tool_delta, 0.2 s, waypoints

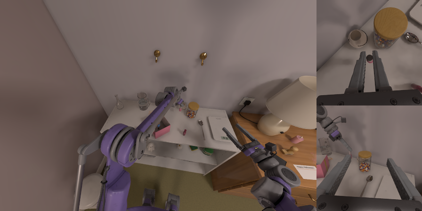R 397 497 306, -29 7 95, 96 5 29, 80. L 183 599 578, 44 82 36, 63 0 -77, 14. Camera 743, 0 72 69, 100 0 0

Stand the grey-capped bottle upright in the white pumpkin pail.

R500500500 L536478525505501495496
